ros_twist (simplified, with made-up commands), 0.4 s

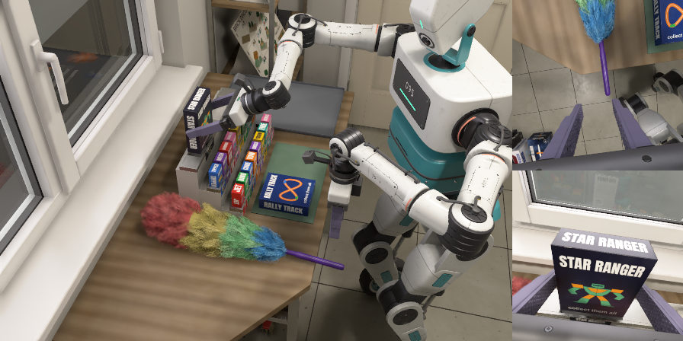R 676 -200 252, 78 -39 -49, -45 -89 0, 119. L 397 222 197, 0 0 -100, -45 -89 0, 50. Base. Camera 784 1121 1255, -15 -72 -67, -98 21 -1

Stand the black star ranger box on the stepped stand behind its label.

right_twist: {linear: {x: 0.003, y: 0.001, z: -0.032}, angular: {x: 0.00, y: 0.00, z: 0.00}}
right_gripper: {position: 0.117}
left_twist: {linear: {x: 0.000, y: 0.000, z: 0.000}, angular: {x: 0.00, y: 0.00, z: 0.00}}
left_gripper: {position: 0.050}
cmd_vel: {linear: {x: 0.000, y: 0.000}, angular: {z: 0.000}}
